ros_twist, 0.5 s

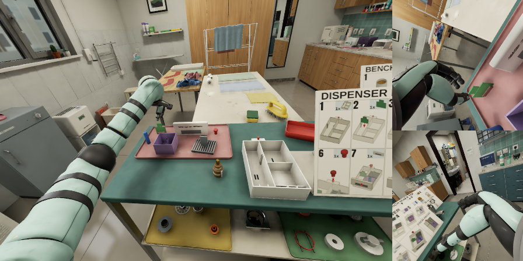R 297 -468 293, 84 39 -38, 42 -91 -1, 81, tips 13 -10 103, 18 89 104, 3 90 105. L 687 495 116, -9 33 -94, -95 -30 -1, 19, tips 13 -24 105, 20 -55 105, 5 -55 105. Base. Head 25 21. Camera 208 40 435, 73 40 -56, 42 -90 -10

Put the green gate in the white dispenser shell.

right_twist: {linear: {x: 0.000, y: 0.000, z: 0.000}, angular: {x: 0.00, y: 0.00, z: 0.00}}
right_gripper: {position: 0.081}
right_thumb: {thumb_x: 0.000, thumb_y: 0.000, thumb_z: 0.000}
right_index: {index_x: 0.000, index_y: 0.000, index_z: 0.000}
right_middle: {middle_x: 0.000, middle_y: 0.000, middle_z: 0.000}
left_twist: {linear: {x: 0.016, y: 0.032, z: -0.039}, angular: {x: 0.14, y: 0.10, z: 0.03}}
left_gripper: {position: 0.019}
left_thumb: {thumb_x: 0.000, thumb_y: 0.000, thumb_z: 0.000}
left_index: {index_x: 0.000, index_y: 0.000, index_z: 0.000}
left_middle: {middle_x: 0.000, middle_y: 0.000, middle_z: 0.000}
cmd_vel: {linear: {x: 0.000, y: 0.000}, angular: {z: 0.000}}
head: {pan: 0.00, tilt: 0.00}
